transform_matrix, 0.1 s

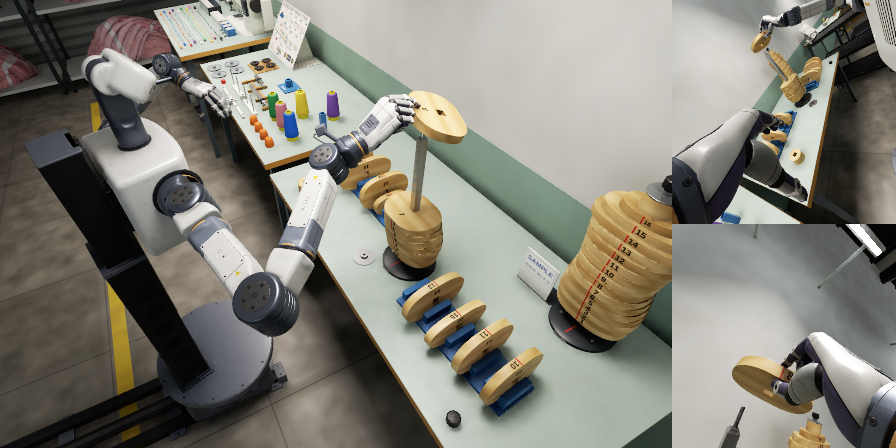R 530 -471 551, 95 -19 -24, 20 -19 96, 8, tips 17 31 124, 15 62 125, 7 45 63, -10 43 56, -22 41 51. L 355 251 334, 12 -32 -94, -32 88 -34, 96, tips 15 12 123, 21 -106 124, 4 -106 125, -13 -107 122, -28 -104 102. Base. Camera -110 -998 998, 44 58 -69, 76 -65 -6
right matrix: 0.226 0.200 0.953 0.530 0.964 -0.190 -0.189 -0.471 0.143 0.961 -0.236 0.551; gripper: 0.008; thumb: 0.017 0.031 0.124; index: 0.015 0.062 0.125; middle: 0.007 0.045 0.063; ring: -0.010 0.043 0.056; little: -0.022 0.041 0.051
left matrix: -0.939 -0.324 0.117 0.355 -0.344 0.882 -0.321 0.251 0.001 -0.342 -0.940 0.334; gripper: 0.096; thumb: 0.015 0.012 0.123; index: 0.021 -0.106 0.124; middle: 0.004 -0.106 0.125; ring: -0.013 -0.107 0.122; little: -0.028 -0.104 0.102
base: 0.000 0.000 0.000

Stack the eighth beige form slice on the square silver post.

right matrix: 0.089 0.092 0.992 0.526 0.993 -0.091 -0.080 -0.454 0.083 0.992 -0.100 0.547; gripper: 0.000; thumb: 0.018 0.052 0.117; index: 0.019 0.041 0.117; little: -0.021 0.041 0.051
